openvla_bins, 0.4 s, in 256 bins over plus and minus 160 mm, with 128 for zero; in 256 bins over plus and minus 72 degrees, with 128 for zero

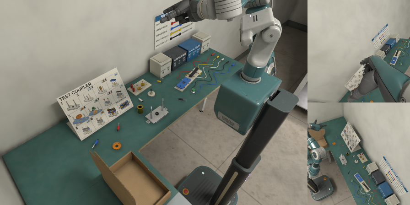R 38 -301 731, -91 24 33, 13 -59 79, 72, tips 15 -12 123, 15 106 124, 6 43 74, -10 40 66, -21 39 60. Base. Camera 1113, 0 -69 -72

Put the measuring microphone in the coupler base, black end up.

103 151 146 88 119 121 190 128 128 128 128 128 128 128 128 128 128 128 128 128 128 128 128 128 128
